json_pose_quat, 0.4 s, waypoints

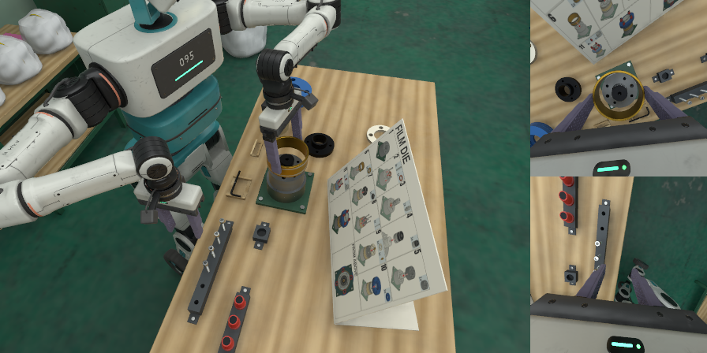R 339 -279 127, 0 0 -100, -93 -36 0, 60. L 428 33 165, 14 2 -99, 10 -100 -1, 112. Base. Camera 734 -472 824, -37 49 -79, 82 58 -3
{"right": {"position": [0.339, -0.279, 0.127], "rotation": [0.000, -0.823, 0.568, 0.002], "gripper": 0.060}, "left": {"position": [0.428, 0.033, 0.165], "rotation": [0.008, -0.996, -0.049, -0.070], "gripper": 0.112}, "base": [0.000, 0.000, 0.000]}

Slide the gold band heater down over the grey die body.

{"left": {"position": [0.428, 0.033, 0.146], "rotation": [0.005, -0.996, -0.050, -0.070], "gripper": 0.107}}
